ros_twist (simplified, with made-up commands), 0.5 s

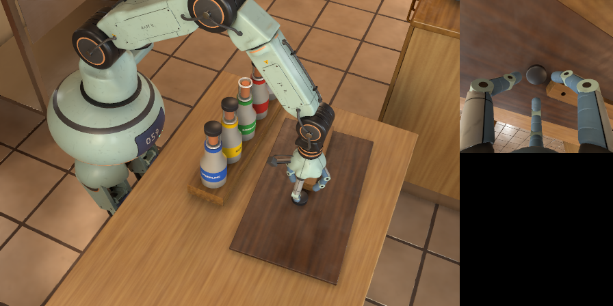R 556 11 65, 0 0 -100, 0 100 0, 57, tips 0 -36 146, 32 19 147, -31 18 147. Base. Camera 725 -801 1145, -28 59 -76, 90 44 1

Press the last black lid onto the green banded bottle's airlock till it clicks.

twist: {linear: {x: 0.000, y: 0.002, z: -0.069}, angular: {x: 0.00, y: 0.00, z: 0.00}}
gripper: {position: 0.056}
thumb: {thumb_x: 0.000, thumb_y: 0.000, thumb_z: 0.000}
index: {index_x: 0.000, index_y: 0.000, index_z: 0.000}
middle: {middle_x: 0.000, middle_y: 0.000, middle_z: 0.000}
cmd_vel: {linear: {x: 0.000, y: 0.000}, angular: {z: 0.000}}
